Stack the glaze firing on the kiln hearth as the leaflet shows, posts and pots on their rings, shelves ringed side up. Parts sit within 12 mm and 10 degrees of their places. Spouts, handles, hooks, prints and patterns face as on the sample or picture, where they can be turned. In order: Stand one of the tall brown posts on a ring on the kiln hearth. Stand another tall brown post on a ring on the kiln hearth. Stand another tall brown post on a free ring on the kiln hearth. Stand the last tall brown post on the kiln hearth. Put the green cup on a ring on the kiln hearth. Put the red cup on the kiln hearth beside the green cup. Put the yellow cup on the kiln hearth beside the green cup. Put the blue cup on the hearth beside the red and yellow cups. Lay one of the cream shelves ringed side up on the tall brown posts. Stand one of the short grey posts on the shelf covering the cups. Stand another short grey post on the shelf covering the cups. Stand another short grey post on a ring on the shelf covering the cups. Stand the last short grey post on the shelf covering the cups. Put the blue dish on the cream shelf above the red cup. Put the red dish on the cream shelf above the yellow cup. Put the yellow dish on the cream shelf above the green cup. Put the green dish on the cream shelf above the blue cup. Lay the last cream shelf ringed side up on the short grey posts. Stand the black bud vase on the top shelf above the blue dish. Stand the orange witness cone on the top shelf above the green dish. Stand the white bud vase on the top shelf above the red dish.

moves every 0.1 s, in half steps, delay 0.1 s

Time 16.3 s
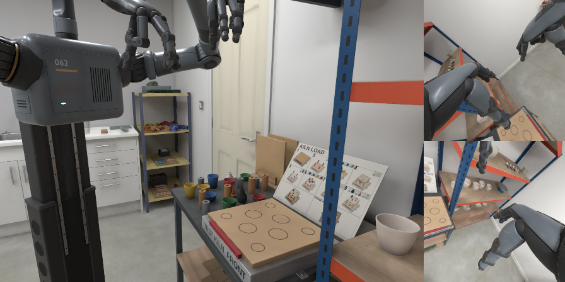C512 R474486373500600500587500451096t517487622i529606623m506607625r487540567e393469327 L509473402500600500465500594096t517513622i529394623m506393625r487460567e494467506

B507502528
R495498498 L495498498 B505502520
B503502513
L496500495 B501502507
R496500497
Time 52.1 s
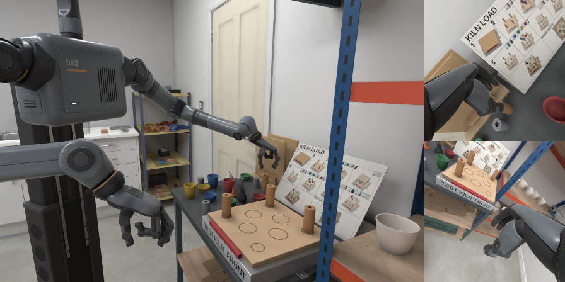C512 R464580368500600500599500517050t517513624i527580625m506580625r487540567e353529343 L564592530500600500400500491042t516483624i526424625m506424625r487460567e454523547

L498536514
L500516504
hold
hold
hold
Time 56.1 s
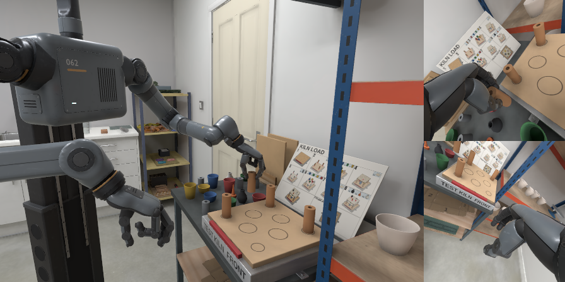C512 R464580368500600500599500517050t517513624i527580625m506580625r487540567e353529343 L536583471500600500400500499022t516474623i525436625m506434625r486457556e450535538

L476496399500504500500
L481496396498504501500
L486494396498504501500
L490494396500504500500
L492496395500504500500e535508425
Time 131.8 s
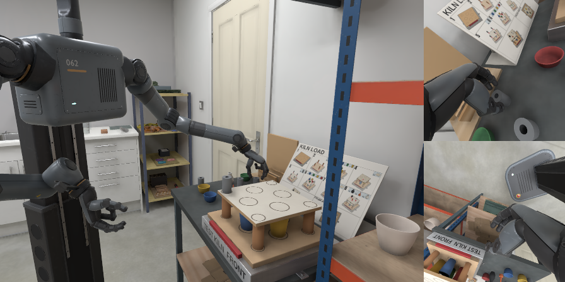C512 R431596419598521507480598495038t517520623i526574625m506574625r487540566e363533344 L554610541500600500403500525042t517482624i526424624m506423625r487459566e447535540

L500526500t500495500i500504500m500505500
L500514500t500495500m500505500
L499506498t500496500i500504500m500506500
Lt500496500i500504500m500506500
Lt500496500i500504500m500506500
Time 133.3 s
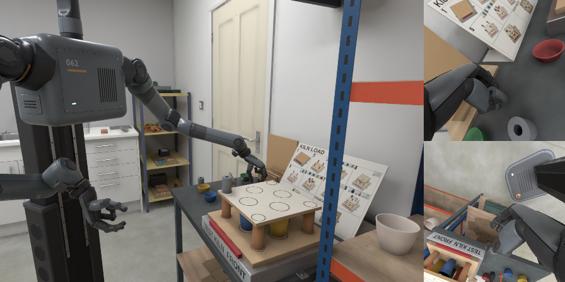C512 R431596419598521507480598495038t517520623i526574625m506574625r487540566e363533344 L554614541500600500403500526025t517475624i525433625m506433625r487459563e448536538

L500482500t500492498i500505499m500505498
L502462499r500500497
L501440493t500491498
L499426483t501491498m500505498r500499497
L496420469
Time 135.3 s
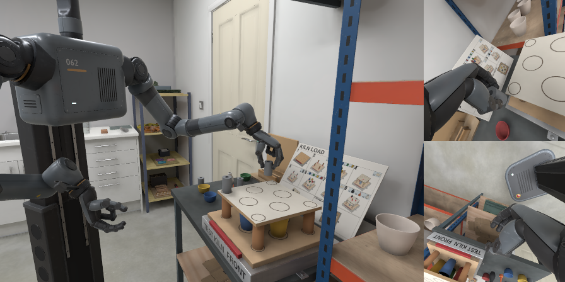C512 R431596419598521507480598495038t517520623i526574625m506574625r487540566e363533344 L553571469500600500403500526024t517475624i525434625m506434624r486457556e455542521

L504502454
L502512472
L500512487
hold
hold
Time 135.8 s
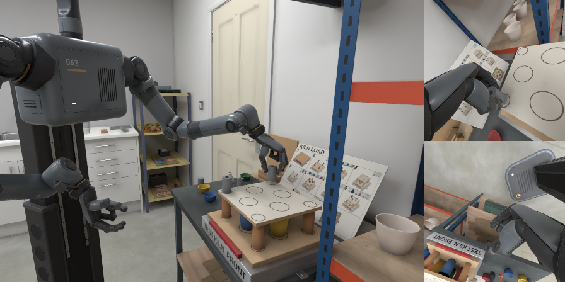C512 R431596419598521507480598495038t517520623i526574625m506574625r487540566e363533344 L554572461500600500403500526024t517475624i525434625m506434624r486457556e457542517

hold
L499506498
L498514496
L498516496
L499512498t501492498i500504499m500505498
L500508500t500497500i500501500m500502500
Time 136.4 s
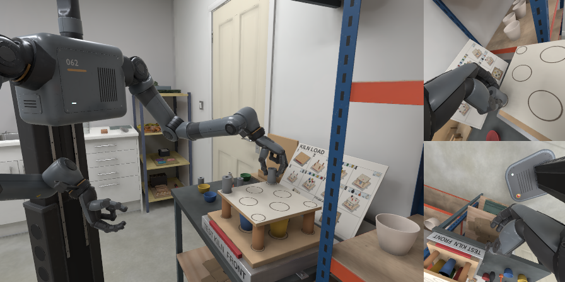C512 R431596419598521507480598495038t517520623i526574625m506574625r487540566e363533344 L554575461500600500403500526024t517475624i525434625m506434624r486457556e456543516

Lt500501500i500499500m500499500
Lt500501500i500498500m500498500
Lt500501500i500498500m500498500
Lt500502500i500497500m500497500
L500502500t500506500i501494500m500494500r500501502
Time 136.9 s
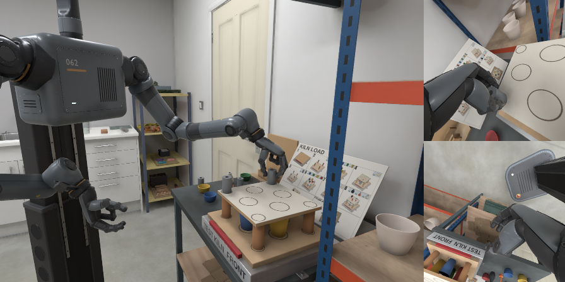C512 R430596419598521507480598495038t517520623i526574625m506574625r487540566e363533344 L554576461500600500403500526028t517477624i525432625m506432624r486457556e456543516

Lt500504500i501494500r500501505
Lr500501505
Lr500501505
L501492502r500501505
L502472504r500501505
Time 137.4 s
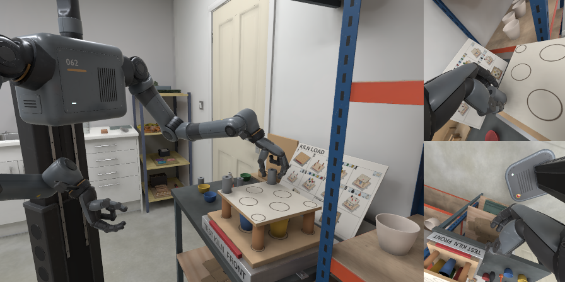C512 R430596419598521507480598495038t517520623i526574625m506574625r487540566e363533344 L554576461500600500403500526038t517481624i526426625m506426624r487459562e456543517

L501456511501498502500
L498458523
L495470540500496500500t500502500i500498500m500498500
L487488562
L483500579500496500500i500498500m500498500
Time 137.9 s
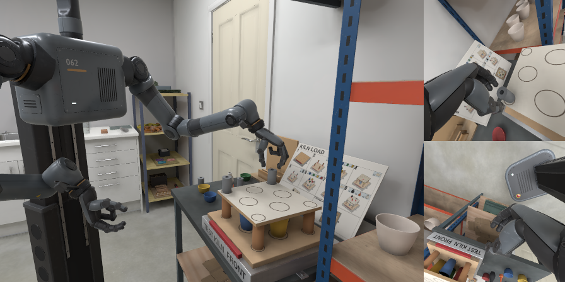C512 R431596419598521507480598495038t517520623i526574625m506574625r487540566e363533344 L553567468500600500403500524040t517482624i526425625m506425625r487459566e455541522

L476510594500496500500
L473516602500494500500
L471520601500494500500
L470522599500494500500
L470524599
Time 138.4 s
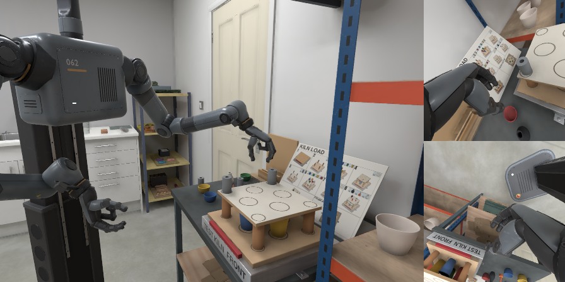C512 R431596419598521507480598495038t517520623i526574625m506574625r487540566e363533344 L546571494500600500402500519043t516483624i526424625m506424625r487459566e440541535

L471526601501496502500
L471526601501494502500
L471530598500494500500
L472538593502494499500
L473546588502494499500
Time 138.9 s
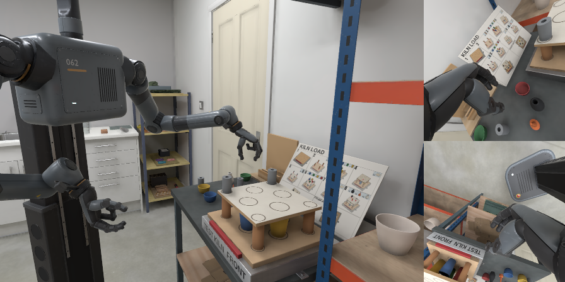C512 R431596419598521507480598495038t517520623i526574625m506574625r487540566e363533344 L538578522500600500401500514043t516483624i526424625m506424625r487459566e426538544

L479558577500494500500
L485568561500494500500
L489576543
L494576525500496500500
L497564512
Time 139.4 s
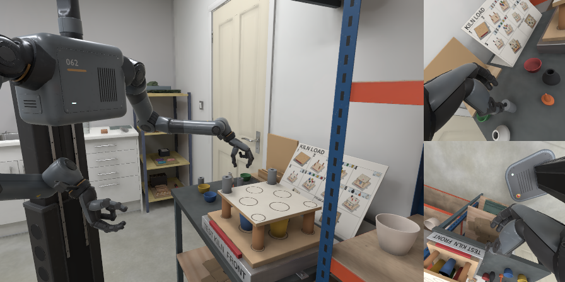C512 R431596419598521507480598495038t517520623i526574625m506574625r487540566e363533344 L534596539500600500400500510043t516483624i526424625m506424625r487459566e421539543

L500546504
L500524500
hold
hold
hold
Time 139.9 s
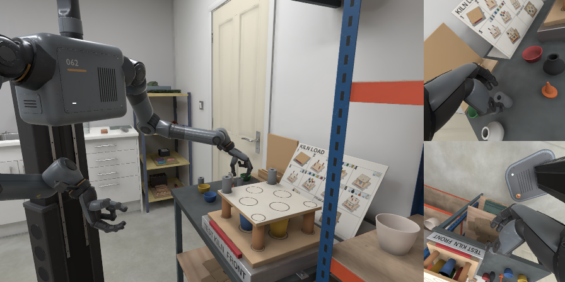C512 R431596419598521507480598495038t517520623i526574625m506574625r487540566e363533344 L534605540500600500400500509043t516483624i526424625m506424625r487459566e422540542

hold
L500516500
L501532502
L501536502
L498532501t500496500i500503500m500503500
L498524501t500494500i500505500m500505500
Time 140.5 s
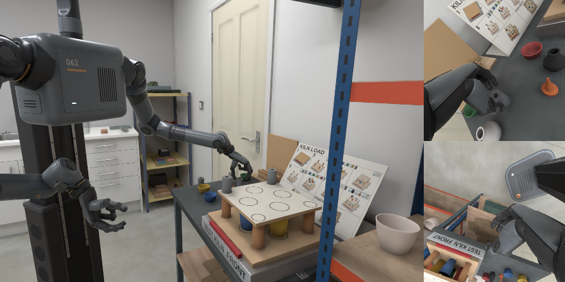C512 R431596419598521507480598495038t517520623i526574625m506574625r487540566e363533344 L534611540500600500400500509043t516483624i526424625m506424625r487459566e424542540

L500514500500498500500t500494500m500505500
L499506498t500495500i500505500m500505500
Lt500495500i500505500m500505500
Lt500495500i500505500m500505500
Lt500495500i500505500m500505500
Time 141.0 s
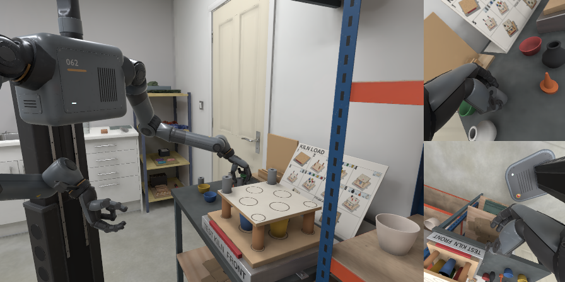C512 R431596419598521507480598495038t517520623i526574625m506574625r487540566e363533344 L534614540500600500400500508027t517475624i525431625m506431625r487459566e424542539

Lt500501500i500505500m500500499
Lt500498500i500501500m500501500
Lt501493498i500501499m500503499
Lt501489497i500502499m500505499r500500497
Lt501491498m500504499
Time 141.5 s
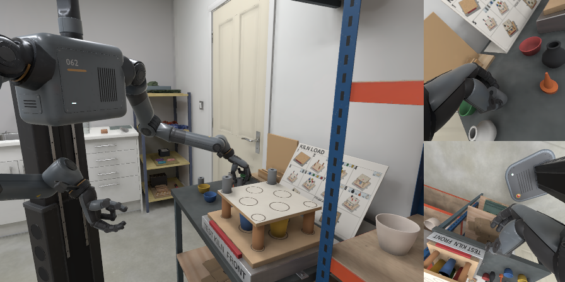C512 R431596419598521507480598495038t517520623i526574625m506574625r487540566e363533344 L534614540500600500400500508024t517474624i525434625m506432625r487459566e424542539

Li500504499m500505498r500500497
Lr500500497
Lr500500497
L502496499r500500497
L503480496
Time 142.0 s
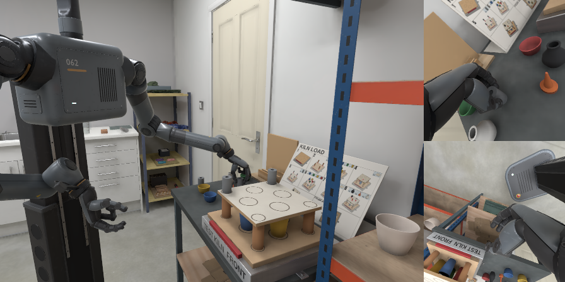C512 R431596419598521507480598495038t517520623i526574625m506574625r487540566e363533344 L534614540500600500400500508023t517473624i525434624m506433624r487459561e424542539

L506462488t500492498m500504499r500499497
L513448472
L521440452
L529434435r500499499
L532432427
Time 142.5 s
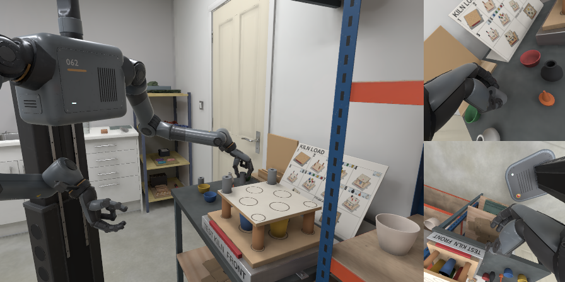C512 R430596419598521507480598495038t517520623i526574625m506574625r487540566e363533344 L537601532500600500400500508023t517473623i525435624m506432625r487458558e425542538

L534430424m500505498r500499499
L536432423t500491498m500506498
L537436420t500490498i500504499
L537438420
L537442416500502500500t501491498i500503499
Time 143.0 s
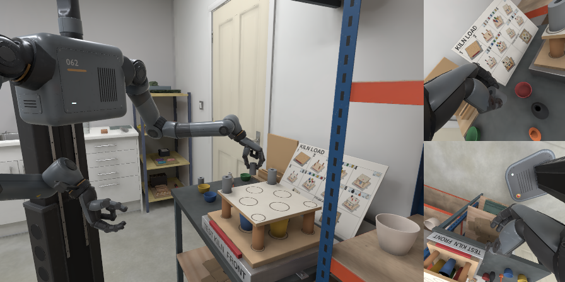C512 R431596419598521507480598495038t517520623i526574625m506574625r487540566e363533344 L547583511500600500400500508022t516473623i525435624m506433625r486457557e437544532

L539446415t501490498
L540452412t501493499i500502500m500505499
L541458409
L542464407m500505498
L542472407
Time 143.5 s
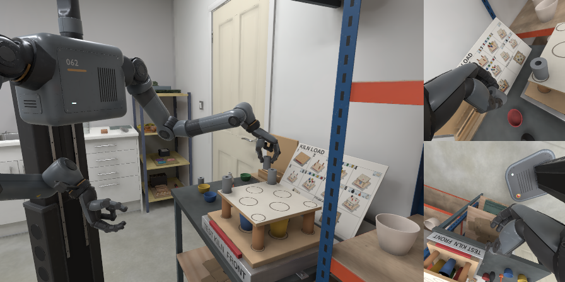C512 R431596419598521507480598495038t517520623i526574625m506574625r487540566e363533344 L558569486500600500400500508023t517473624i525434625m506432625r486457557e454542520

L543480404
L542488402
L540496399
L538502400t500491497i500503499m500506498
L536506399t500490497i500504499
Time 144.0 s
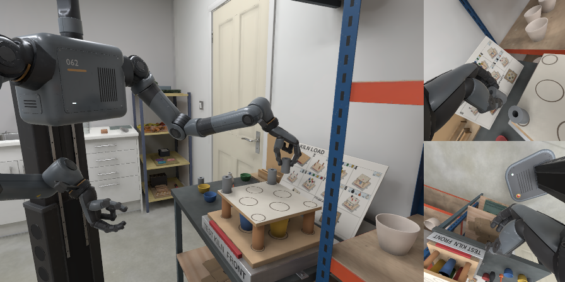C512 R431596419598521507480598495038t517520623i526574625m506574625r487540566e363533344 L569566459500600500400500508023t517473624i525435625m506433624r486457557e469537501

L530510397t500489497
L521512397498500501500
L512512399
L502512408
L496512422
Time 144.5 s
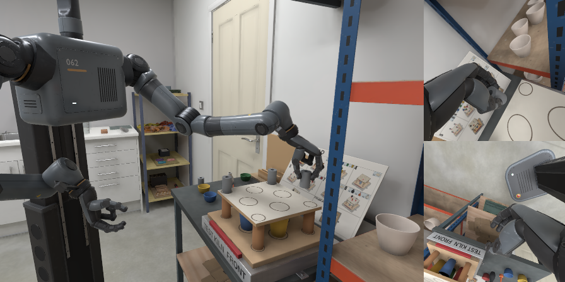C512 R431596419598521507480598495038t517520623i526574625m506574625r487540566e363533344 L575569431499600500400499508022t516473623i525435624m506433624r486457557e476528481

L493516444499500498500
L493516461t500491498i500503499
L493510481t500493499i500502500m500505499
L497502495
Lm500505498
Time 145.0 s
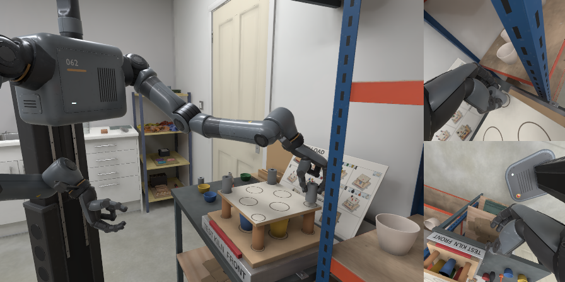C512 R431596419598521507480598495038t517520623i526574625m506574625r487540566e363533344 L573572419500600500400500508023t516473624i525435625m506432625r486457557e476526475

hold
hold
L500508500
L500514500
L500514500
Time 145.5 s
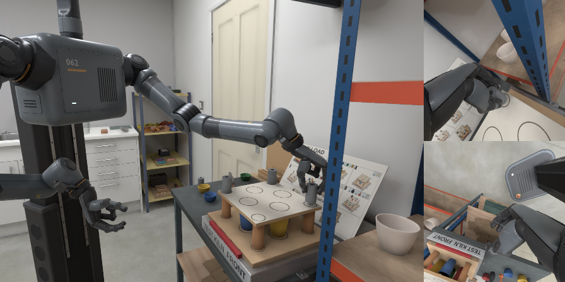C512 R431596419598521507480598495038t517520623i526574625m506574625r487540566e363533344 L573573419500600500400500508023t516473624i525435625m506433624r486457557e476526475

L500510500t501494499m500504499
L498506501t500498500i500501500m500501500
L498504501t500501500i500499500m500499500
Lt500501500i500498500
Lt500502500i500497500m500498500
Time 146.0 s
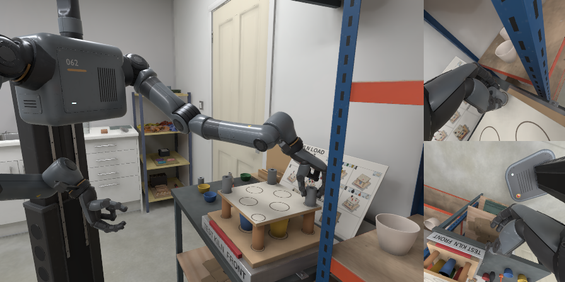C512 R430596419598521507480598495038t517520623i526574625m506574625r487540566e363533344 L573575419500600500400500508025t516475624i525434625m506432625r486457557e476526474

Lt500502500i500497500m500497500
Lt500506500i501493500m500494500r500501501
Lt500504500m500496500r500501505
Li500496500m500498500
Lr500501505
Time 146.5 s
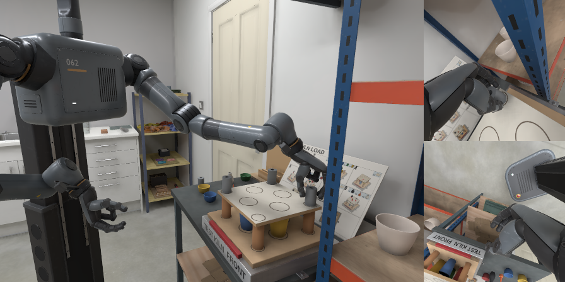C512 R431596419598521507480598495038t517520623i526574625m506574625r487540566e363533344 L573576419500600500400500508036t516479624i526427625m506426625r487458560e476526474

L500482500r500501505
L499458503t501499500i500501500m500501500e509498514
L492442511500498500500t501503500i500497500m500497500r500501503
L484440521
L472448538500496500500r500500501
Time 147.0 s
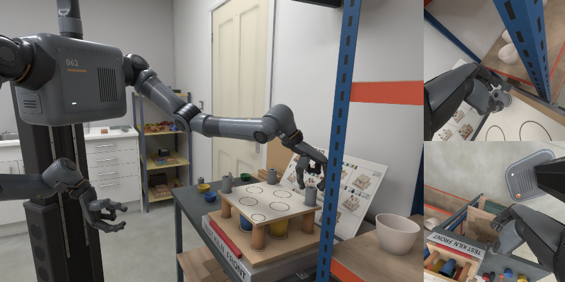C512 R431596419598521507480598495038t517520623i526574625m506574625r487540566e363533344 L572566420500600500400500508038t517481624i526426625m506425625r487460566e476528479

L459464557500494500500
L446482572501494502500
L439496585501494502500
L436506588501494502500
L434512589501494502500
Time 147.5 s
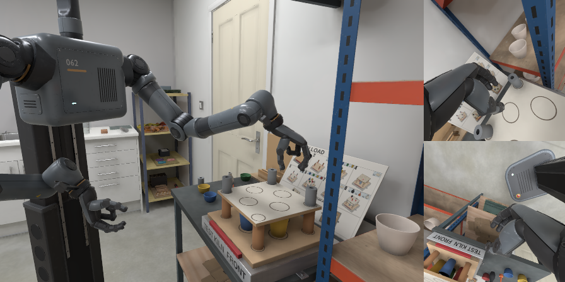C512 R431596419598521507480598495038t517520623i526574625m506574625r487540566e363533343 L559559439500600500400500502042t517482624i526424625m506423625r487460567e465540495

L433518587501494502500
L435520587503494501500e433530568
L436522588503492501500e430524567
L436524588501492502500
L435526587498494501500
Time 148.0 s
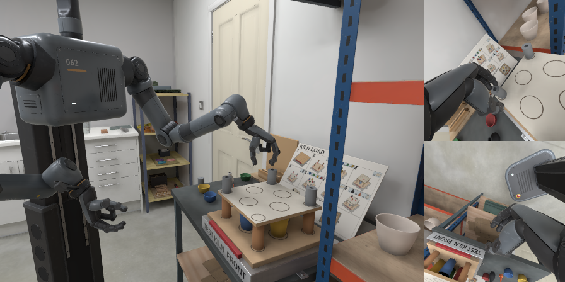C512 R431597419598521507480598495038t517520623i526574625m506574625r487540566e363533344 L541564464500600500400500496042t517482624i526424625m506423625r487460567e446549513

L435526587500494500500
L435526587501494502500
L437526586501494502500
L436528584501492502500
L436528584501492502500e405482543
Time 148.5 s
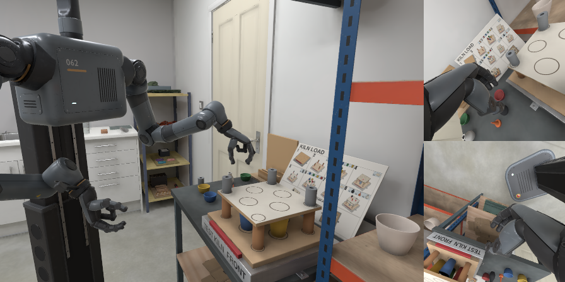C512 R431596419598521507480598495038t517520623i526574625m506574625r487540566e363533344 L523571488500600500401500490042t517482624i526424625m506423625r487460567e420549527

L437528586500494500500
L437528586502494499500
L436530584500494500500
L438532583500494500500
L438536583501492502500
